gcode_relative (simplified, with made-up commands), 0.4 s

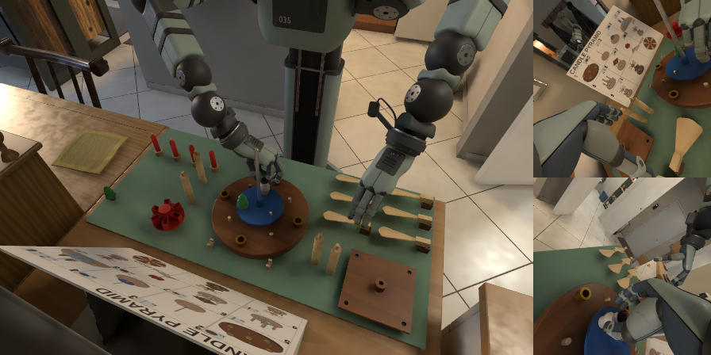R 521 55 97, 11 12 -99, -12 99 10, 28, tips 13 18 104, 20 59 105, 6 59 106, -8 34 52. L 561 280 162, 0 1 -100, -94 34 0, 81, tips 13 10 103, 18 -89 104, 3 -89 105, -11 -90 102. Base. Camera 968 244 646, -61 -25 -75, -36 93 -2

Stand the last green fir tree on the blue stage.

T1 G91 G1 X-7.2 Y-47.8 Z40.4 A-0.2 B-1.9 C-9.2 S28.5
T1 M100 (thumb) 0.0 -0.5 0.0
T1 M100 (index) 0.1 -0.1 -0.1
T1 M100 (ring) 0.0 0.4 1.1
T2 G91 G1 X-0.4 Y0.0 Z0.2
